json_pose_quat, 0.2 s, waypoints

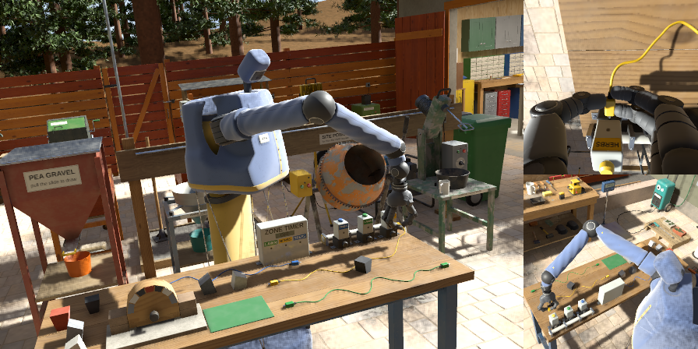R 808 -41 77, -2 6 -100, -71 -71 -3, 7, tips 0 -17 158, 15 9 159, -15 15 159. Base. Camera 1324 -1892 852, -53 81 -25, 85 52 -9
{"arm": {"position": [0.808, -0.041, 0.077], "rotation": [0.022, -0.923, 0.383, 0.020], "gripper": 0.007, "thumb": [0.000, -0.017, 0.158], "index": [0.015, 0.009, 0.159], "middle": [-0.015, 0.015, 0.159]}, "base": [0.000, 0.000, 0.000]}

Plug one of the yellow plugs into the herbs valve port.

{"arm": {"position": [0.799, -0.032, 0.071], "rotation": [0.012, -0.933, 0.359, 0.033], "gripper": 0.000, "thumb": [0.000, 0.002, 0.146], "index": [0.015, -0.006, 0.150], "middle": [-0.015, -0.001, 0.151]}}
